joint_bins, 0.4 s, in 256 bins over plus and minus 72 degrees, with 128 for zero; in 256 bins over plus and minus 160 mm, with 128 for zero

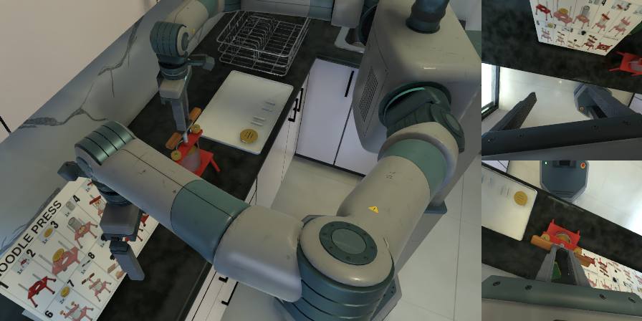R joints 89 15 -82 93 -91 98 84, 598 7 1148, 0 0 -100, 9 100 0, 28. L joints 125 55 -122 96 -71 86 -145, 600 413 1230, 0 0 -100, 0 -100 0, 128. Torso joints 849. Camera 397 749 1891, 3 -64 -77, -100 -6 0

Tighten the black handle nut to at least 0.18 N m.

128 128 128 128 128 128 164 0 128 128 128 128 128 128 128 255 128
